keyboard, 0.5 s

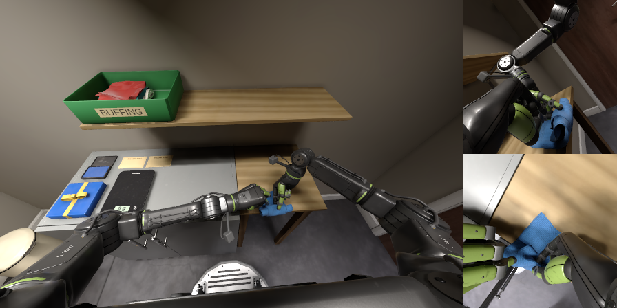R 187 605 259, -18 56 -81, -15 80 58, 0, tips 15 39 125, 16 59 125, 6 45 62, -10 43 56, -22 42 51. L 135 568 257, 64 74 21, -70 68 -22, 0, tips 21 -44 80, 17 -47 124, 6 -43 74, -10 -40 66, -22 -38 60. Base. Camera 1440, 0 75 67, 100 0 0

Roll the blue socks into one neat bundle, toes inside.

R> w3 e2 L> d4 f1
